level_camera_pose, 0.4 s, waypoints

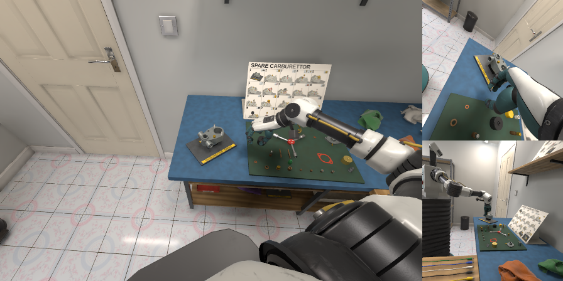R 190 558 471, -5 100 2, -95 -5 31, 24, tips 15 27 124, 24 67 125, 6 67 125, -10 40 66, -21 39 59. Base. Head -26 49. Camera 694, 0 76 65, 100 0 0
R547640368495600502405495531024t500500500i500500500m500500500r500500500l500500500 B500500500 E500500

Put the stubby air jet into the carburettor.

R560639362495600500402495482025 E501500
